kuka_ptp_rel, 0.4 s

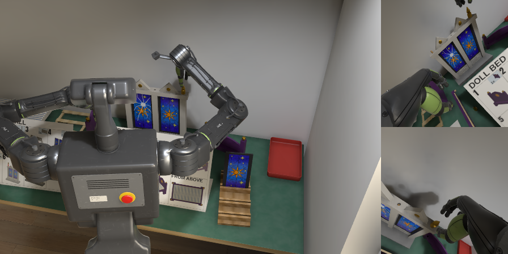R joints 81 41 -56 93 48 -96 53, 595 -251 394, 6 -2 -100, 96 -26 6, 34, tips 15 22 124, 24 71 125, 6 72 126, -10 40 67, -22 39 60. L joints 86 45 -83 121 57 -70 56, 474 87 301, 7 -4 -100, -91 41 -8, 36, tips 15 -21 125, 24 -72 126, 6 -72 125, -10 -40 66, -21 -39 59. Torso joints 467. Base. Camera -905 -167 1385, 77 -6 -64, -7 -100 1

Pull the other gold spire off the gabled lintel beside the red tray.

R: PTP_REL {A1 0.04, A2 -0.02, A3 0.01, A4 -0.07, A5 0.02, A6 0.00, A7 -0.05}
R: GRIP(34.4)
L: PTP_REL {A1 6.94, A2 -6.09, A3 4.29, A4 -5.01, A5 3.33, A6 -1.83, A7 -0.46}
L: GRIP(35.8)
